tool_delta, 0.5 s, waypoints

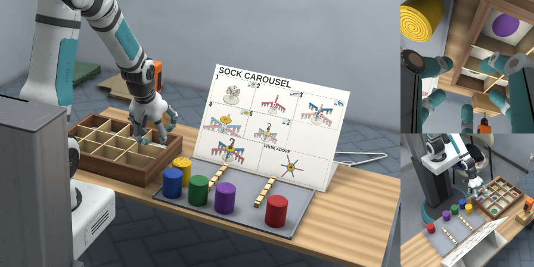R -84 785 1531, 17 90 40, -55 -25 80, 65, tips 0 -43 146, 37 -12 146, 23 32 146, -23 32 146, -38 -12 146. Camera 1257, 3 46 89, 100 -6 0

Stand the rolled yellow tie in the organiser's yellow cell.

R460410499515504526504t500500500i503499500m502502500r498502500l497499500
